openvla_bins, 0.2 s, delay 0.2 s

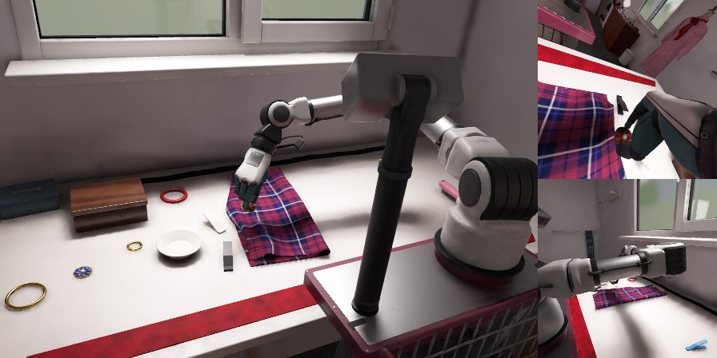R -50 63 1087, -19 86 48, -39 39 -84, 18, tips 15 22 124, 15 67 125, 7 44 67, -10 42 59. Camera 652, 6 -88 -47

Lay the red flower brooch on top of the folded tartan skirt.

149 128 147 131 124 130 8 128 128 128 128 128 128 128 128 128 128 128 128
